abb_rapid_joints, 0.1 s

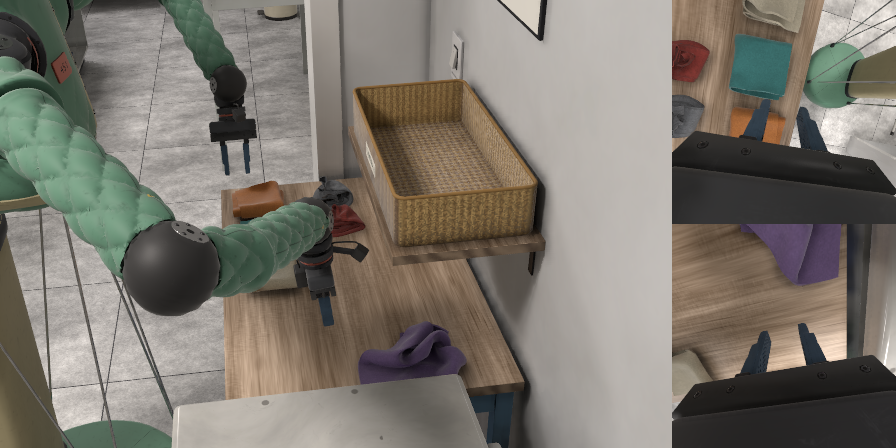R joints 73 58 -107 120 58 -66 70, 604 -268 895, 11 -1 -99, 1 -100 1, 39. L joints 84 74 -123 135 70 -44 -28, 449 277 941, 1 -38 -93, -100 -1 0, 38. Torso joints 856. Base. Camera 495 -1550 1871, 9 85 -52, 99 -12 -3
T_ROB_R: MoveAbsJ [72.9,57.8,-106.5,119.9,58.3,-66.5,70.2], vmax, fine, tool0;
T_ROB_R: g_MoveTo 39.5;
T_ROB_L: MoveAbsJ [83.8,74.3,-123.0,134.7,69.8,-44.3,-27.7], vmax, fine, tool0;
T_ROB_L: g_MoveTo 38.1;
Set_torso [856.2];
Set_base [0.0,0.0,0.0];

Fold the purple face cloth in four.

T_ROB_R: MoveAbsJ [72.7,60.2,-106.2,117.9,59.0,-64.5,66.1], vmax, fine, tool0;
